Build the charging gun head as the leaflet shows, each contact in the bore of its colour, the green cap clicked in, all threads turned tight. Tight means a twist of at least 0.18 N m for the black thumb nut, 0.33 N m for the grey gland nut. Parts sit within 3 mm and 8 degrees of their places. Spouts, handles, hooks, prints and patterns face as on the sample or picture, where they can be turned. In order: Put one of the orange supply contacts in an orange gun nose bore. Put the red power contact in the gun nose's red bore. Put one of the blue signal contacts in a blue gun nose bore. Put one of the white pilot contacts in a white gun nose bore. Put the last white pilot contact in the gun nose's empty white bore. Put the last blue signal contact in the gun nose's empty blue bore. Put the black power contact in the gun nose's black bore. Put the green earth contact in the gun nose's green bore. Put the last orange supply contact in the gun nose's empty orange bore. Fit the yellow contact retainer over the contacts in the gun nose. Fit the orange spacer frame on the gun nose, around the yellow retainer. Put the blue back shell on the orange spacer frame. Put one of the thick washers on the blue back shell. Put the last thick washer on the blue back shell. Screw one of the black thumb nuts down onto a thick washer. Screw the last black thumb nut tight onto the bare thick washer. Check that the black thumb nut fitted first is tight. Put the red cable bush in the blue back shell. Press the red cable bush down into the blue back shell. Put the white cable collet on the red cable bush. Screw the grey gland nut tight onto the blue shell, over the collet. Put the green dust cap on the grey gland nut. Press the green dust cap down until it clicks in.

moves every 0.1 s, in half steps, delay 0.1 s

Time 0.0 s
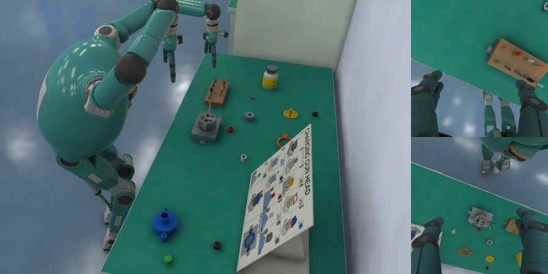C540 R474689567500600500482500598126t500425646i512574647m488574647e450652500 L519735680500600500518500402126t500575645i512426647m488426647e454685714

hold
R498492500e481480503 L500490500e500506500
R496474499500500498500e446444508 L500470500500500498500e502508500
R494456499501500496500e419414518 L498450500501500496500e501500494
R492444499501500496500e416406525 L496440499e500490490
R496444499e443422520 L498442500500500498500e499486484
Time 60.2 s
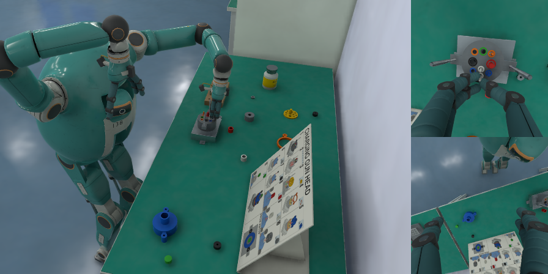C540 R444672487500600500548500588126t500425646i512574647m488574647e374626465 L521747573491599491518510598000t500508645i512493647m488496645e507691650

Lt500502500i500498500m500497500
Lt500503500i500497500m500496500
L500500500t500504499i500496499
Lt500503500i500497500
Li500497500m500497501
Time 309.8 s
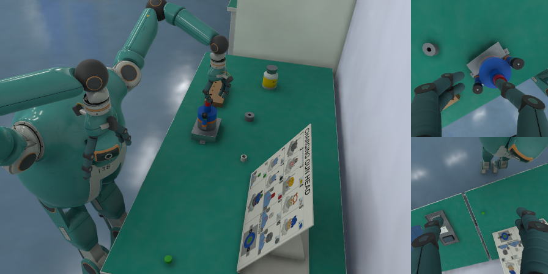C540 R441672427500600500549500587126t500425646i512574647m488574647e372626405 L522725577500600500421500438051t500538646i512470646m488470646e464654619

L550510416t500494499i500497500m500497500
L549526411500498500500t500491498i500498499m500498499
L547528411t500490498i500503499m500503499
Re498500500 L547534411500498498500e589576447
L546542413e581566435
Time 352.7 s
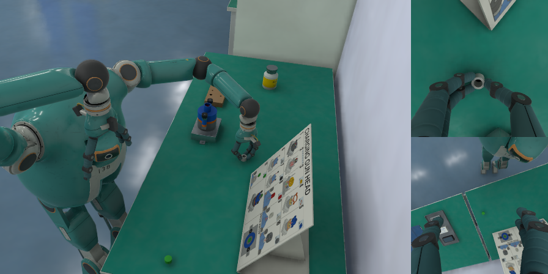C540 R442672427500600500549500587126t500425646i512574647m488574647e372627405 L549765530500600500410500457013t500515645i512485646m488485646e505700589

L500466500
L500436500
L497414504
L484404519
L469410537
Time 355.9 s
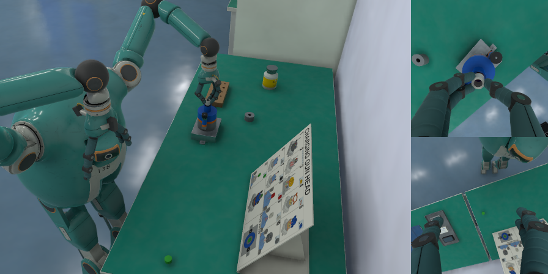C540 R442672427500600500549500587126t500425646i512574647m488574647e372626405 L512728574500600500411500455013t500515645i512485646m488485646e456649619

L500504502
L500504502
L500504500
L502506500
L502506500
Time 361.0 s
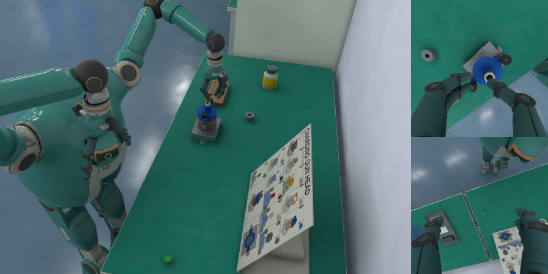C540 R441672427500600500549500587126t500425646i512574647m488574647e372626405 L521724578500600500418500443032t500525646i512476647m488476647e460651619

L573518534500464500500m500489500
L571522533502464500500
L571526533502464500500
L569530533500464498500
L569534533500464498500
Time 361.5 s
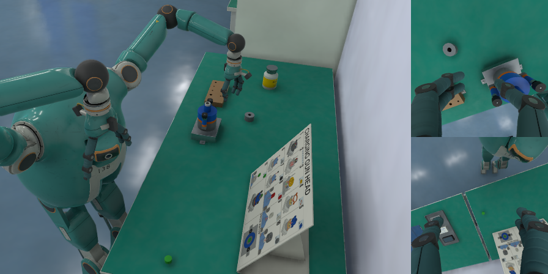C540 R442672427500600500549500587126t500425646i512574647m488574647e372626405 L541730588500600499442499419053t500536646i512465647m488465647e473661617

L566538530500464500500
L562544528502464500500
L562548528502464498500
L558552527502464498500
L551556523502466498500
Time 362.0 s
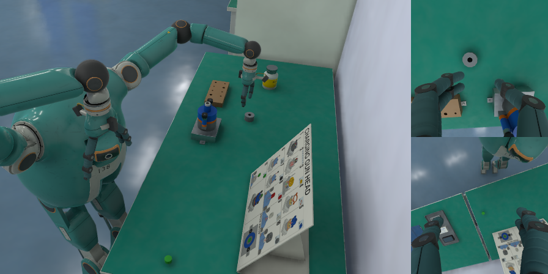C540 R442672427500600500549500587126t500425646i512574647m488574647e372626405 L558742596500600500473500404054t500536646i512465647m488465647e486676613

L534558516500468498500
L519558508500474498500
L508548503500484500500
L502536502
L500518500
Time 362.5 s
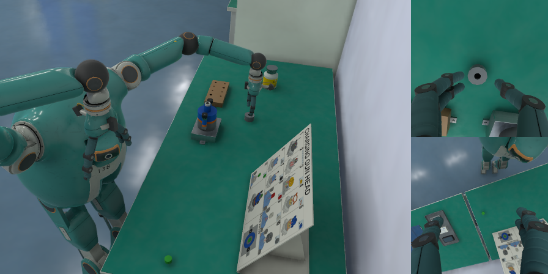C540 R442672427500600500549500587126t500425646i512574647m488574647e372626405 L563756598500600499492499400054t500536646i512465647m488465647e491685610

L500506500
hold
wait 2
L495508503
L493516505
L495528505
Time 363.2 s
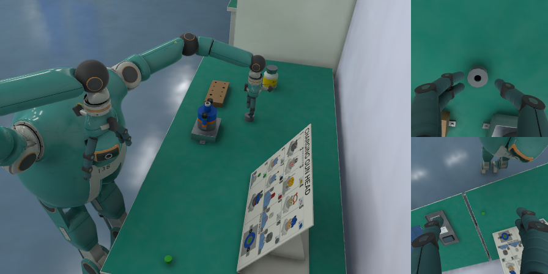C540 R442673427500600500549500587126t500425646i512574647m488574647e372626405 L562758598500600500492500400054t500536646i512465647m488465647e490685611

L500534502
L500530500
L500520500
L500508500
hold
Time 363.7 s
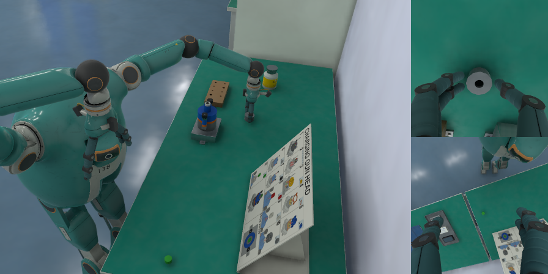C540 R442673427500600500549500587126t500425646i512574647m488574647e372626405 L562764599500600500491500400054t500536646i512465647m488465647e491688610

hold
Lt500495500i500505500m500505500
hold
Lt500495500i500505500m500505500
Lt500494500i500505500m500505500
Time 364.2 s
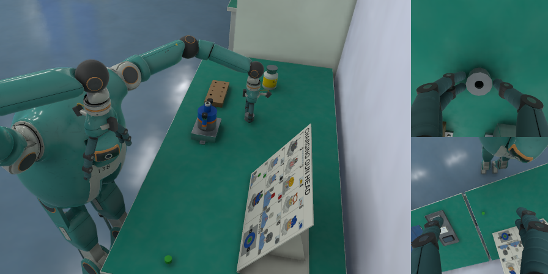C540 R442672427500600500549500587126t500425646i512574647m488574647e372626405 L562764599500600500491500400045t500532646i512469647m488469647e491688610

Lt500494500i500505500m500505500
Lt500494500i500505500m500505500
Lt500499500i500501500m500501500
Lt500494498i500504499m500504499
Lt500489496i500507498m500507498
Lt500485495i500510497m500510497
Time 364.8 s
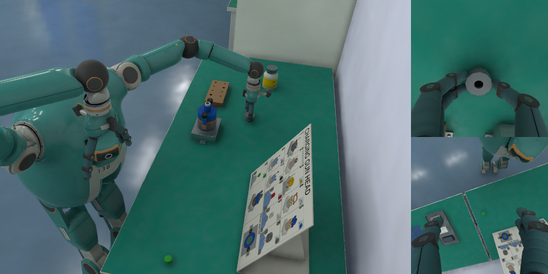C540 R442672427500600500549500587126t500425646i512574647m488574647e372626405 L562764599500600500491500400039t500528646i512472647m488472647e491688610

Lm500510497
Li500511497m500511497
hold
hold
L500486500
L500466500
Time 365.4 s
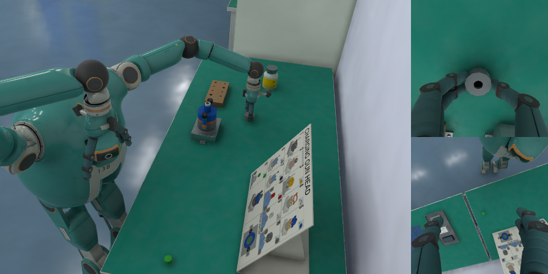C540 R442672427500600500549500587126t500425646i512574647m488574647e372626405 L562764599500600500491500400037t500527645i512473646m488473646e491687610

L500436500500494500500
L498414500500488500500
L491398496500484500500
L479398490500482500500
L459406478500482500500
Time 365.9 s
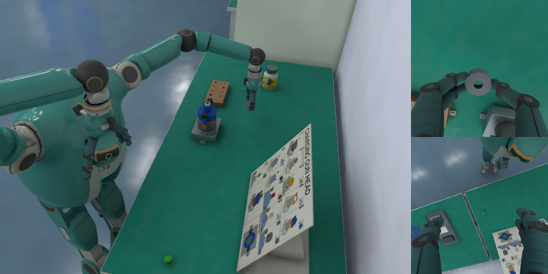C540 R442672427500600500549500587126t500425646i512574647m488574647e372626405 L560741598501600500503500400037t500527645i512473646m488473646e487677613

L440418471500482502500
L425432464500480502500
L416448458500480502500
L409462455500480502500e436438515
L405472454500480502500e435446512
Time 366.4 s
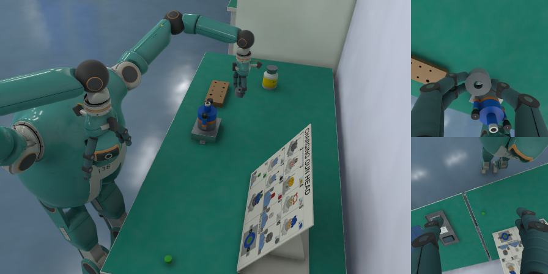C540 R442673427500600500549500587126t500425646i512574647m488574647e372626405 L542725589501600500519500402037t500527645i512473646m488473646e472659617

L405480454498480502500
L405488454498482502500
L413492456498482502500
L426500462500484502500
L450512475
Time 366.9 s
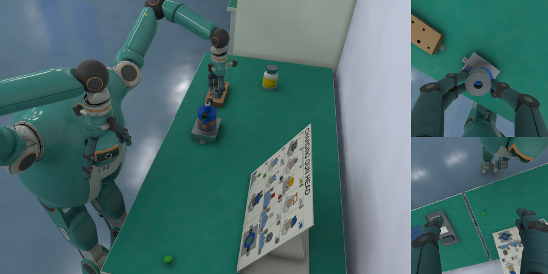C540 R441672427500600500549500587126t500425646i512574647m488574647e372626405 L517721577501600500536499407037t500527645i512473646m488473646e456648618

L476520487
L492516497
hold
L500502500
hold
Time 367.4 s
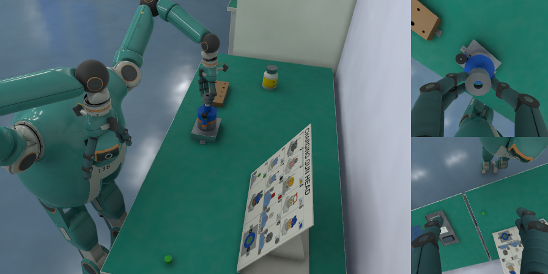C540 R441672427500600500549500587126t500425646i512574647m488574647e372626405 L512724574500600500538500407037t500527645i512473646m488473646e455647618

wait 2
L500506498
L500514498
L500518498502500502500
L500516498
L500510498
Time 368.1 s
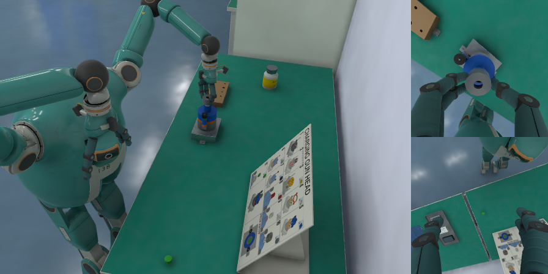C540 R441672427500600500549500587126t500425646i512574647m488574647e372626405 L512727574499600500538501407037t500527645i512473646m488473646e457648618

L500504500
hold
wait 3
L500502500
hold
L500504500
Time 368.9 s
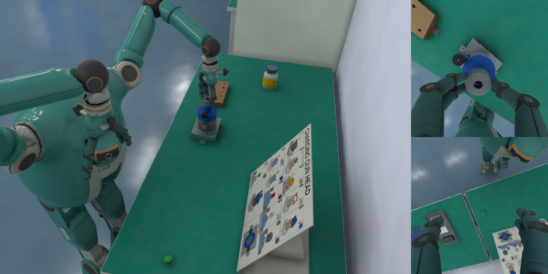C540 R442672427500600500549500587126t500425646i512574647m488574647e372626405 L512728574499600500538501407037t500527645i512473646m488473646e457648618

L500504500
L500504500
L500504500
L500506500
L500506500
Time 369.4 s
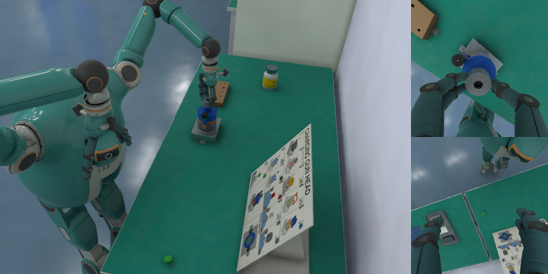C540 R442672427500600500549500587126t500425646i512574647m488574647e372626405 L512729574499600500538501407037t500527645i512473646m488473646e458648618

L500508500
L500508500
hold
L500502500
L500504500
L500506500
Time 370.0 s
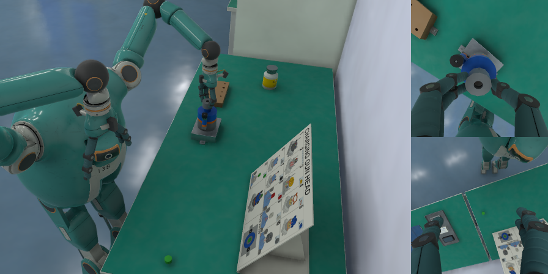C540 R441672427500600500549500587126t500425646i512574647m488574647e372626405 L512730574499600500538501407037t500527645i512473646m488473646e458649618

L500500500
hold
hold
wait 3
L500500500500512500500t500484496i500513497m500513497
L500500500500530500500t500475491i500520494m500521494
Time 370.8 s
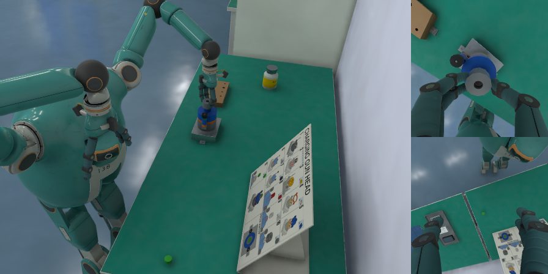C540 R442672427500600500549500587126t500425646i512574647m488574647e372626405 L512730574499600500537501407037t500527645i512473646m488473646e458649618

L500500500500564500500t500471488i500523492m500524492
L500500502498592500500t500471488
L500500502498604500500i500523492
L500500502498606500500
L500500502498608500500
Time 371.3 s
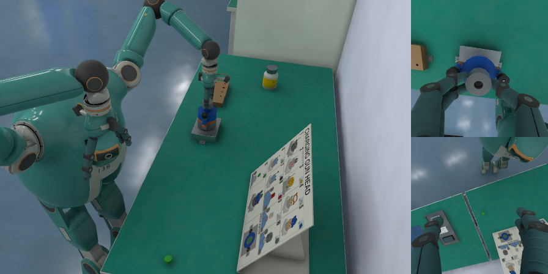C540 R441672427500600500549500587126t500425646i512574647m488574647e372626405 L512730574499600501457500410035t500526645i512474646m488474646e458650619

L500500502498608500500
L500500502498608500500
L502500502498606500500e501514508
L502500502498606500500
L502500500498608502500
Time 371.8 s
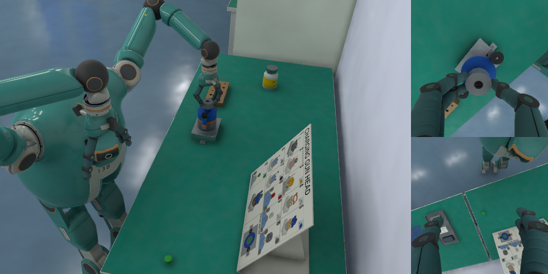C540 R441672427500600500549500587126t500425646i512574647m488574647e372626405 L512731574499600500403500477036t500527645i512474646m488474646e458652621

L502500500498608502500
L502498500498608500500
L502498500498608500500
L502498500498606500500
L502498500498606500500
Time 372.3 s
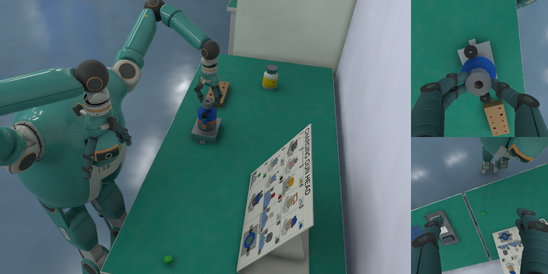C540 R441672427500600500549500587126t500425646i512574647m488574647e372626405 L512731575499600500428499569035t500526645i512474646m488474646e458654621

L502498498498608500500
L502498498500608500500
L502498498500600500500t500477492i500517495m500518495e505512505
L502498498500562502500t500492498i500506499m500506499
L502498500500524502500t500501500i500499500m500499500
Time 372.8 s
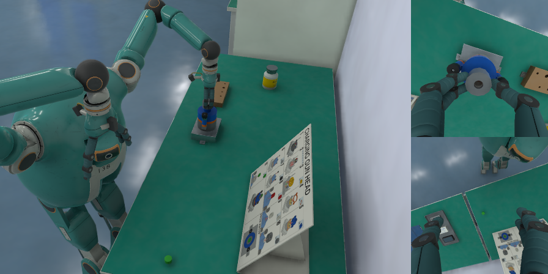C540 R441672427500600500549500587126t500425646i512574647m488574647e372626405 L513731575499600501512499599036t500527645i512473646m488474646e459656622

Lt500502500i500498500m500498500
Lt500503500i500497500m500497500
Lt500504500i500497500m500496500
Lt500507500i500494500m500494500
Lt500505500i500495500m500496500
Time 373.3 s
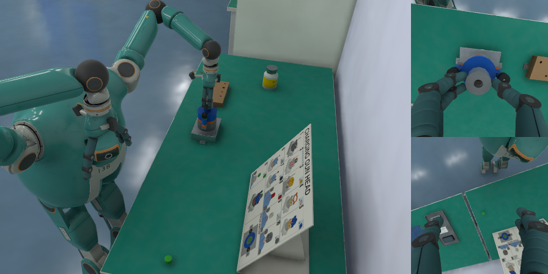C540 R442672427500600500549500587126t500425646i512574647m488574647e372626405 L513730575499600501517499599044t500531645i512469646m488469646e459656622

Li500497500
hold
L501500496
L511496482
L522492469
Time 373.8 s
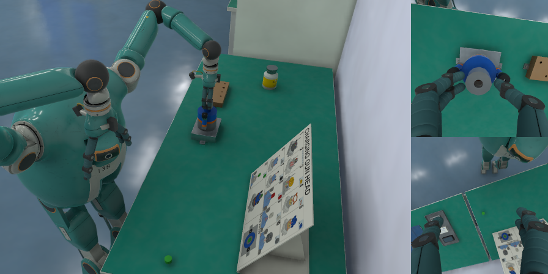C540 R441672427500600500549500587126t500425646i512574647m488574647e372626405 L513730574498600501517499599051t500535645i512466646m488466646e461656622

L525494464
L521498463
L507500461
L495498460
L482500464t500496499
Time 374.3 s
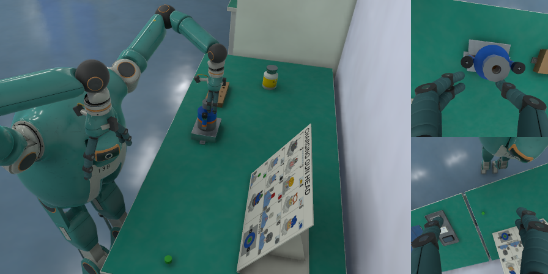C540 R442673427500600500549500587126t500425646i512574647m488574647e372626405 L518729563499600501517499599055t500538646i512466646m488466646e471661619

L471500468
L459500480
L454500494
L458500507t500501501
L462500517t500502501
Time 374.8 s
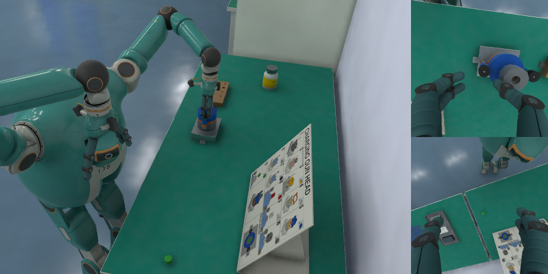C540 R441672427500600500549500587126t500425646i512574647m488574647e372626405 L509729559499600501517500599049t500532645i512466646m488466646e468659619

L470500529t500503501
L481500537t500504501
L492502541t500506501
L507502540
L520500536t500506501
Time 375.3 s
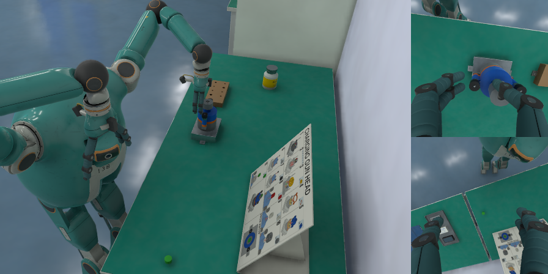C540 R441672427500600500549500587126t500425646i512574647m488574647e372626405 L504729567498600501517500599050t500533645i512466646m488466646e458655622

L529500528t500505500
L538502517
L537502509
L524502502
L508500499t500498500
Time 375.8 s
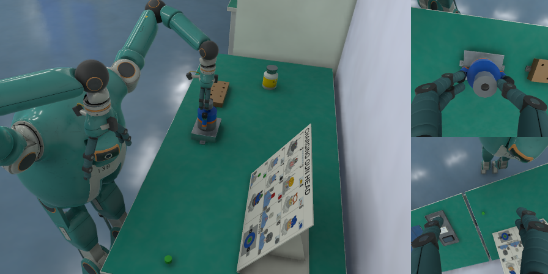C540 R442673427500600500549500587126t500425646i512574647m488574647e372626405 L512729572498600501516500599056t500539646i512466646m488466646e460656621

hold
Lt500497500
L502500498t500496500
L516500493t500496500
L527500485t500496500
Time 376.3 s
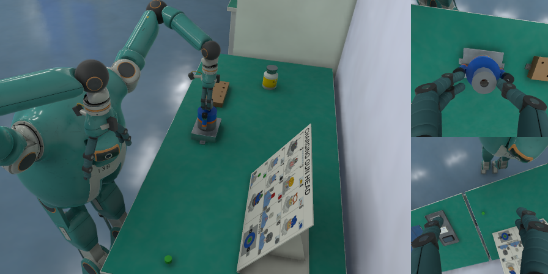C540 R441672427500600500549500587126t500425646i512574647m488574647e372626405 L513729572498600501517499599055t500538646i512466646m488466646e461656621

L527502474t500496499
L520502467t500495499
L507502463
L495500458
L481500462t500495500
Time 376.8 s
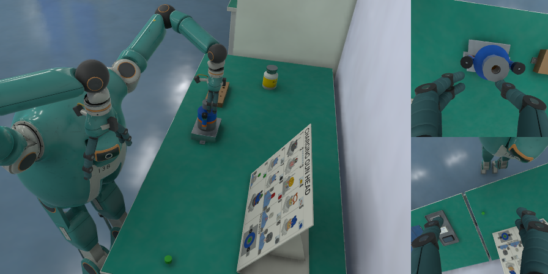C540 R442673427500600500549500587126t500425646i512574647m488574647e372626405 L518730563499600501517499599053t500536645i512466646m488466646e471660619

L469500468
L463500481
L459502492t500501500
L458500505t500503500
L461500515t500504500
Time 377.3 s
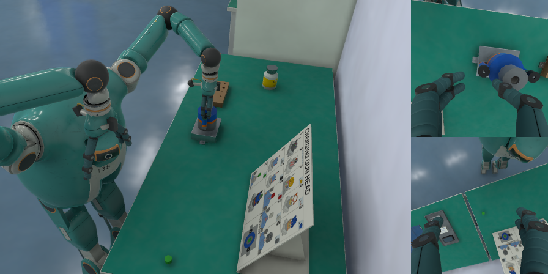C540 R442672427500600500549500587126t500425646i512574647m488574647e372626405 L510730559499600501517499599048t500531645i512466646m488466646e468659619

L471500527t500504500e457486514
L481502535t500504500
L495500540t500505501
L507500542t500506501
L520500536
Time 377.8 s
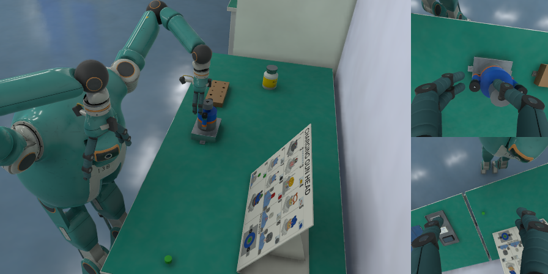C540 R441672427500600500549500587126t500425646i512574647m488574647e372626405 L504730567499600501517500599050t500534645i512466646m488466646e458655622

L529502530
L535502519
L537502509
L525500509500494498500
L510500510500482498500t500499500
